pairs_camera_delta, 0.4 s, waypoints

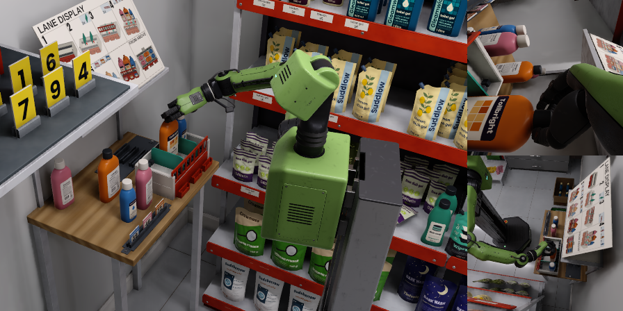R -211 -131 1952, -74 32 59, -52 29 -80, 26, tips 15 25 124, 24 65 125, 6 67 125, -10 43 56. Base. Camera 2125, 7 -81 -58

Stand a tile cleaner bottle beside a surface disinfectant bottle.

position x=+0 y=-6 z=-3 rotation rx=+0.3 ry=-0.6 rz=+0.5 grip=-15 thumb thumb_x=+1 thumb_y=+16 thumb_z=-4 index index_x=-2 index_y=-8 index_z=-2 middle middle_x=+0 middle_y=-7 middle_z=-3 ring ring_x=+0 ring_y=+0 ring_z=+0 | base forward=+0 left=+0 turn_left=+0.0
